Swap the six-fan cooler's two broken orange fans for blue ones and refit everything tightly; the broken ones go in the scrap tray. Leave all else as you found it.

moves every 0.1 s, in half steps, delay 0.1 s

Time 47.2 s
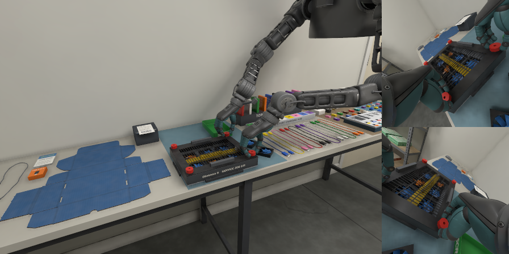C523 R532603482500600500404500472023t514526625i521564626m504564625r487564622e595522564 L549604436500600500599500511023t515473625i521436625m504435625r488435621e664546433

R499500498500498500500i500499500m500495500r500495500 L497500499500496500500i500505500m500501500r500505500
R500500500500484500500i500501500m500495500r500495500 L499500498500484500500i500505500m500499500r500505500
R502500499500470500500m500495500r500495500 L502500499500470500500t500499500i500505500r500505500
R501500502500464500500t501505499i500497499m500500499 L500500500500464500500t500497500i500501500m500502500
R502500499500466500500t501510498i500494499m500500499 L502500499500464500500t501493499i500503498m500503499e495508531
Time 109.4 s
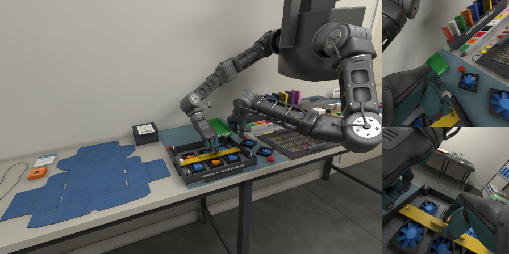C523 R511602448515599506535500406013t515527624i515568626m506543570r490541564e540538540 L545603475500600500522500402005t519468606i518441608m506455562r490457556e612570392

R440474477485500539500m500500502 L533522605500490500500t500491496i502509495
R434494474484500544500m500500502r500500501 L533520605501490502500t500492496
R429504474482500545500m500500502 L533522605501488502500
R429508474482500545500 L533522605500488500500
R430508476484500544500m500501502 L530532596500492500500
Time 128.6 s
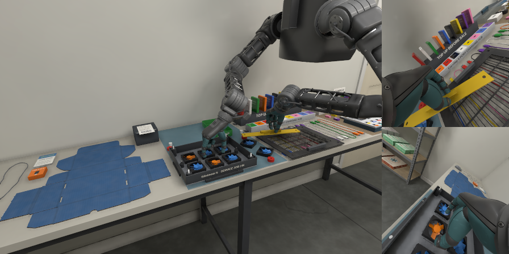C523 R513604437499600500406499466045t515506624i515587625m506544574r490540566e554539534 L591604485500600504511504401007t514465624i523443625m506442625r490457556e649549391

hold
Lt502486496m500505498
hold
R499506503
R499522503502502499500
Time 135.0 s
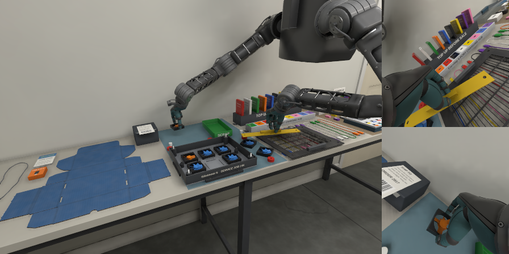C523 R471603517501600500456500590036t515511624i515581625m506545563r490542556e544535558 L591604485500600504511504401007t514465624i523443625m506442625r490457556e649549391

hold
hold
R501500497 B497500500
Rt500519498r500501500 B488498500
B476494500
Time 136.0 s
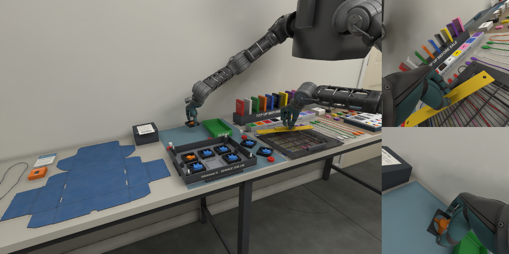C523 R498603526500600500456500590036t514511624i515581625m506545563r490543556e571535567 L618604494500600504511504401007t514465624i523443625m506442625r490457556e676549400

B442487500
B449488500
B459490500
B471494500
B484497500
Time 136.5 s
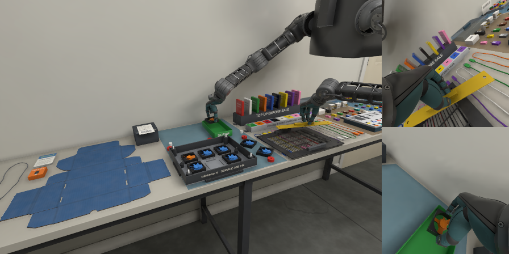C523 R523604536500600500456500590036t514511624i515581625m506545563r490543556e595535576 L644604504500600504511504401007t514465624i523443625m506442625r490457556e700549409

hold
hold
hold
hold
hold
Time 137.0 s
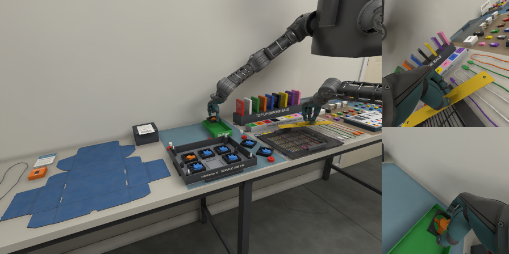C523 R523603535500600500456500590036t514511624i515581625m506545563r490543556e596535576 L643604504499600504511504401007t514465624i523443625m506442625r490457556e701549409

hold
hold
hold
R509524495501502502500
R516546491500502504500
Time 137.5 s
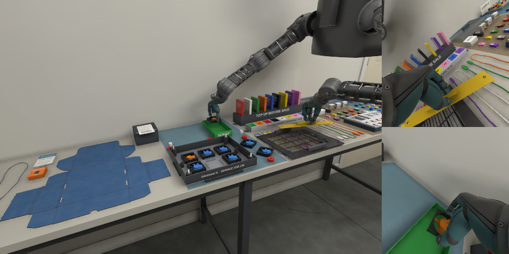C523 R524607535499600501457499590036t514511624i515581625m506545563r490543556e597536575 L643604504499600504511504401007t514465624i523443625m506442625r490457556e701549409

R514554492
R505544497
R498530501
R498516501
R500508500
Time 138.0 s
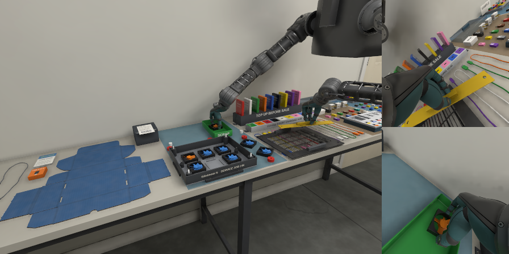C523 R525615534498600500457499590036t513511624i515581625m506545563r490543556e599538571 L643604504499600504511504401007t514465624i523443625m506442625r490457556e701549409

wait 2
R503506501t502514499i502486499
Rt501505500i501495500
Rt500499500i500501500
Rt500497500i500503500
Rt500495500i500505500
Rt500496500
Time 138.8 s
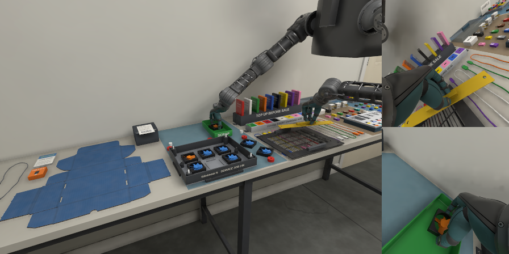C523 R525615534498600500457499590040t513509624i515584625m506545563r490543556e599538571 L643604504499600504511504401007t514465624i523443625m506442625r490457556e701549409

Rt500496500
Rt500497500
Rt500497500
Rt500497500
R502498499
R502472499
R502440496t500501500m500499502r500499502
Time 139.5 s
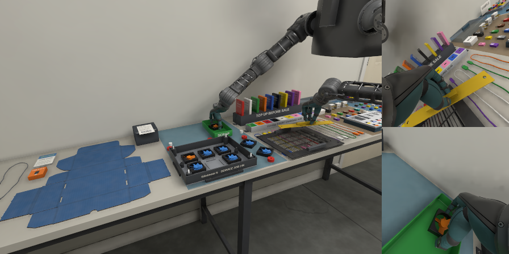C523 R525613534498600500457499590046t513504624i515587625m506545563r490543556e599538572 L644604504500600504511504401007t514465624i523443625m506442625r490457556e701549409

R510420481500496500500t501502500m500499506r500499505
R522422457500490500500r500499505e487486517
R539450431500484500500t501501500m500500506r500499506e494490494
R550480415502480499500t501501500m500500506r500499505
R556496405501476497500r500499504
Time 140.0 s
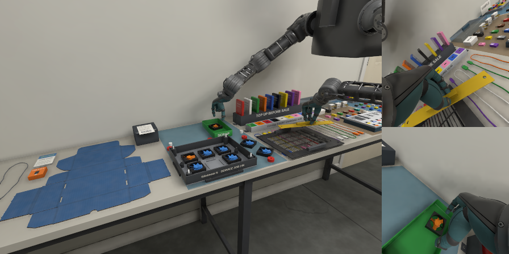C523 R531598524498600500450499586044t514506624i515587625m506544570r490541563e598536574 L643604504499600504511504401007t514465624i523443625m506442625r490457556e701548409

R557500402499476498500m500500503
R556500405499478498500e507494452
R554500406499478498500e497476451
R552498405500476500500e492464447
R553500407500476500500e498468441
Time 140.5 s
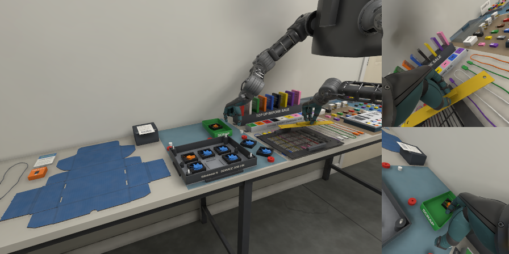C523 R546598498499600500432499574043t514507624i515587625m506544574r490541566e599533560 L643604504499600504511504401007t514465624i523443625m506442625r490457556e701548409

R553508412499478498500e513484439
R547518422499482498500
R533530449499488498500
R514534476
R501526497500498500500
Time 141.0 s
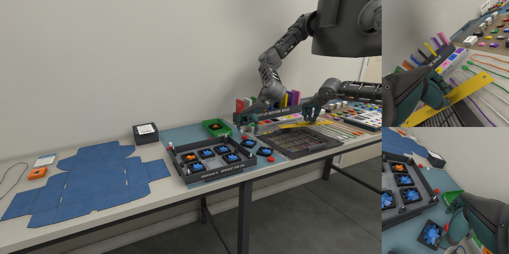C523 R558603479500600500421500562043t514507624i515587625m506544574r490541566e604532547 L644604504500600504511504401007t514465624i523443625m506442625r490457556e701549409

R500514500
hold
hold
hold
hold
hold
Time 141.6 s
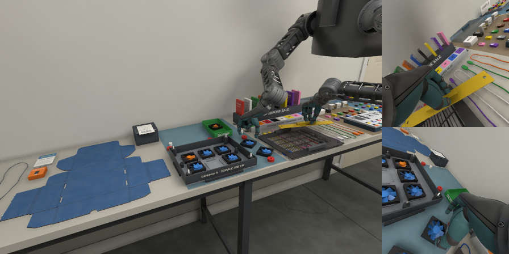C523 R557606479500600500421500561043t514507624i515587625m506544574r490541566e605533547 L643604504500600504511504401007t514465624i523443625m506442625r490457556e701549409

hold
R498500501
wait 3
R502520499t500497500i500503500
R503538501500502500500
R504542500
R502534499
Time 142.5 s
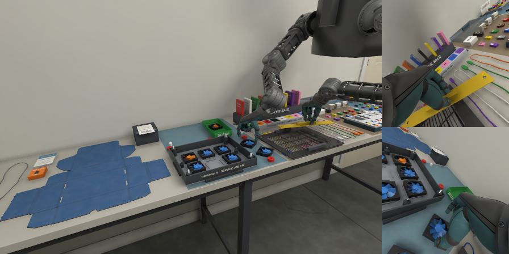C523 R558612479500600500422500562047t514504624i515589625m506544574r490541566e608534544 L644604504500600504511504401007t514465624i523443625m506442625r490457556e701549409

R500524500
R500516500
hold
hold
R500500500
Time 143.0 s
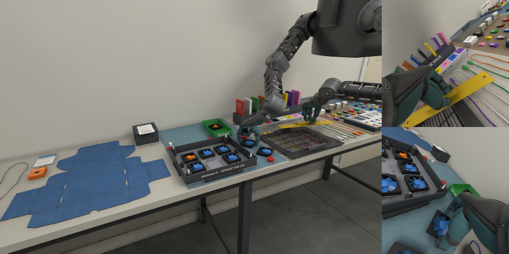C523 R558615479500600500422500562047t514504624i515589625m506544574r490541566e610535542 L643604504499600504511504401007t514465624i523443625m506442625r490457556e701549409

hold
Rt500504500i500495500
hold
Rt500504500i500495500
Rt501504500i500495500
Ri500495500
Rt500504500i500495500
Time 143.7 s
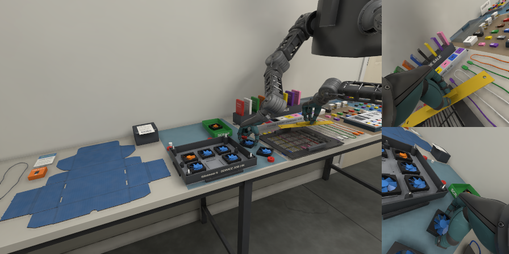C523 R558615479500600500422500562039t515509624i515582625m506544574r490541566e610535542 L643604504500600504511504401007t514465624i523443625m506442625r490457556e701549409

Rt500502500i500497500
Rt500509499i501491499m500500498r500500499
Rt501516499i502485498m500500497r500500497
Rt501517499i502483498m500500497
Rt501519498i501482497m500500497r500500497
Rm500500497r500500497
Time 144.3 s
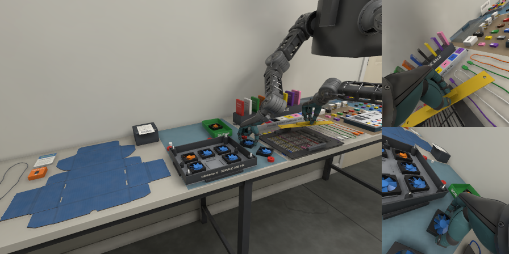C523 R558615479500600500422500562036t515511624i515580625m506544570r490541562e610535542 L643604504499600504511504401007t514465624i523443625m506442625r490457556e701549409

Rm500500497
Rt502519498m500500497r500500497
R500496500
R500472500500498500500m500500497r500501497
R500448496500494500500
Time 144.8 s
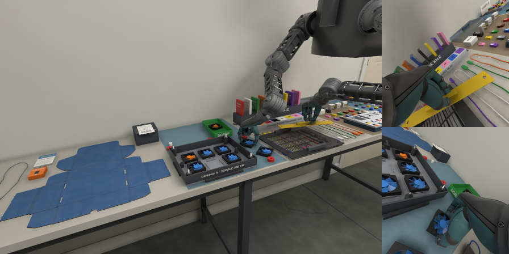C523 R558613479500600500421500562036t515511624i514580625m506544566r490541558e609535544 L644604504500600504511504401007t514465624i523443625m506442625r490457556e701549409

R503438485500482500500t500519498m500500497r500501498
R507442473502466499500
R509460464502456499500
R508478463500452500500m500501499r500501499
R512490461500450500500
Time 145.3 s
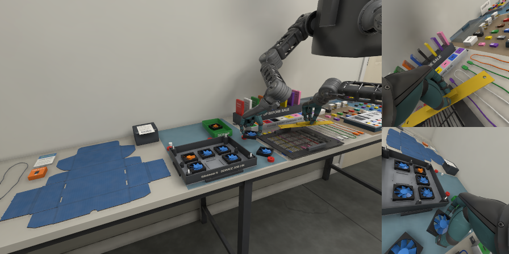C523 R560601471500600500405500530036t515511624i514580625m506544563r490542556e603532550 L643604504499600504511504401007t514465624i523443625m506442625r490457556e701549409

R512496461500448500500
R512498461499448498500e497506515
R510498462499448498500
R510500462500450500500
R510500462498452501500
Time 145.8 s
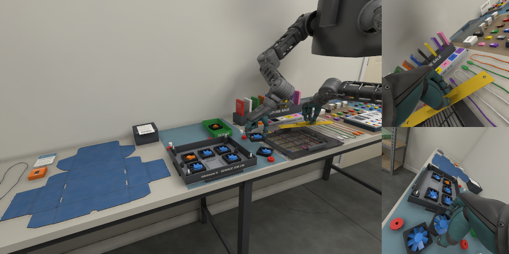C523 R563600462500600501401500488037t515511624i514580625m506545562r490543556e601532553 L643604504500600504511504401007t514465624i523443625m506442625r490457556e701548409

R509500467497460499500
R506500478499470498500
R503500489500484500500
hold
hold
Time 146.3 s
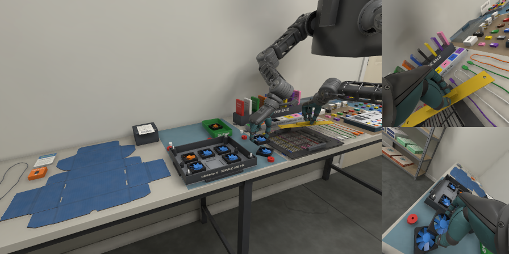C523 R564600456500600500406500465037t515511624i514580625m506545562r490543556e600531553 L643604504499600504511504401007t514465624i523443625m506442625r490457556e701549409

hold
B504501500
B513503500
B526506500
B539509500
B550511500
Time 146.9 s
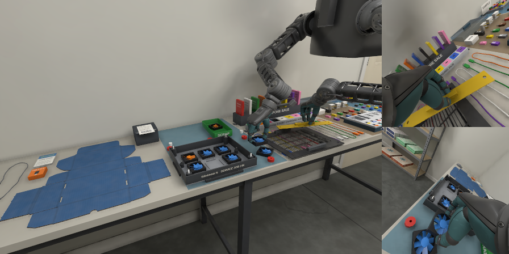C523 R558601454500600500406500466037t515511624i514580625m506545562r490543556e591531550 L637604501500600504511504401007t514465624i523443625m506442625r490457556e692548406

B558513500
B561514500
B561514500
B557513500
B550511500
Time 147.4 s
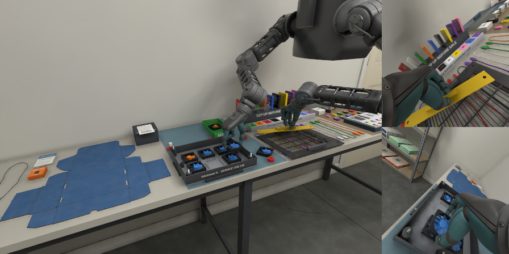C523 R524600442500600500406500466037t515511624i514580625m506545562r490543556e561531539 L603604489499600504511504401007t514465624i523443625m506442625r490457556e662548395

B540509500
B528506499
B515503499
hold
hold
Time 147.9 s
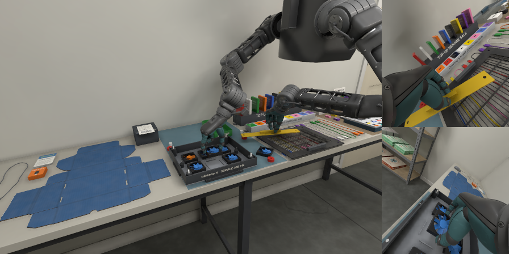C523 R511600438500600500406500466037t515511624i514580625m506545562r490543556e548531534 L590604485499600504511504401007t514465624i523443625m506442625r490457556e648549390

hold
hold
hold
hold
R502502499
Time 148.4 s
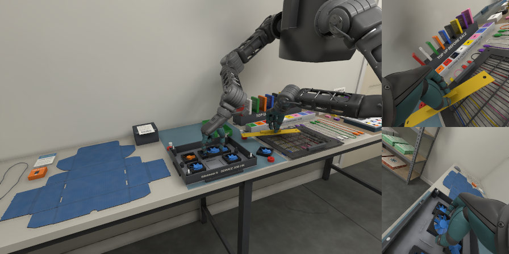C523 R512600438500600500406500466037t515511624i514580625m506545562r490543556e548531534 L591604485499600504511504401007t514465624i523443625m506442625r490457556e649549390

R502510499
R504518500500498500500e512516500
R504520500e514522501
R502516499e513518499
R500512500
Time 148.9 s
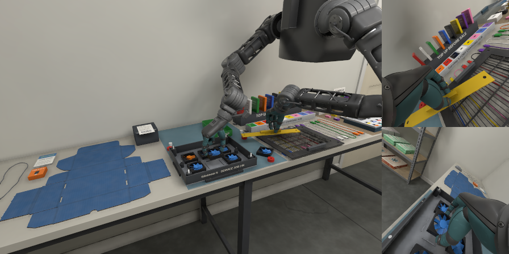C523 R513604438500600500406500465037t515511624i514580625m506545562r490543556e551535534 L591604485500600504511504401007t514465624i523443625m506442625r490457556e649549390

R500508500
R500504500
hold
hold
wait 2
R503500501
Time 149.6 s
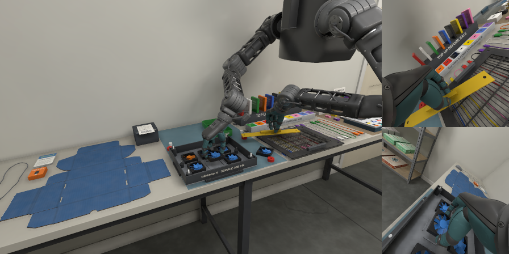C523 R513605437500600500406500465037t515511624i514580625m506545562r490543556e551535534 L591604485500600504511504401007t514465624i523443625m506442625r490457556e649549390

hold
hold
hold
R500514500
R502526499
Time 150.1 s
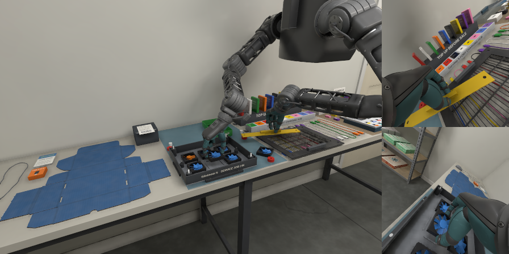C523 R513606438500600500406500465037t515511624i514580625m506545562r490543556e552536534 L591604485499600504511504401007t514465624i523443625m506442625r490457556e649549390

R502530499
R500524500
R498520501
R500514500
R498512501
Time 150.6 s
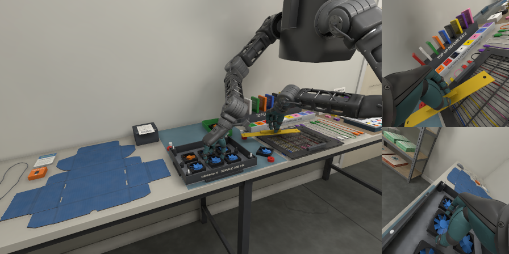C523 R513613438500600500406500465037t515511624i514580625m506545562r490543556e554538532 L591604485500600504511504401007t514465624i523443625m506442625r490457556e649549390

R497508499
R500506500
R504504500
R503504501
R500504500t500518498i503481498
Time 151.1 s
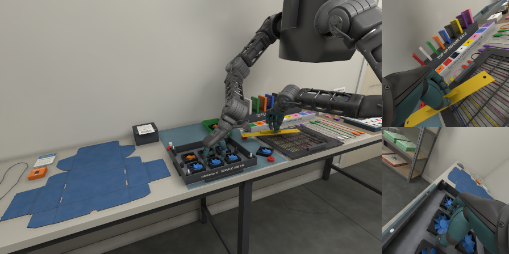C523 R513614437500600500406500465036t514511624i514580625m506545562r490543556e555538531 L591604485499600504511504401007t514465624i523443625m506442625r490457556e649549390

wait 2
Rt500514499i501486499
Rt500505500i500495500
Rt500499500i500501500
Rt500497500i500503500
Rt500495500i500505500
Rt501495500i500506500m500499505r500498505
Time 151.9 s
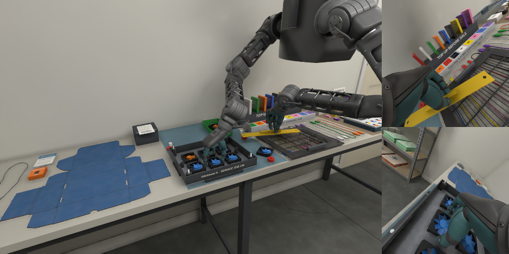C523 R513614437500600500406500465040t514509625i515583626m506545562r490543556e555538531 L591604485500600504511504401007t514465624i523443625m506442625r490457556e649549390

Rt501498500m500499506r500497506
Rt501499500i500502500m500500506r500498508
Rm500500506
Rm500500505r500500504
R500496500m500500504
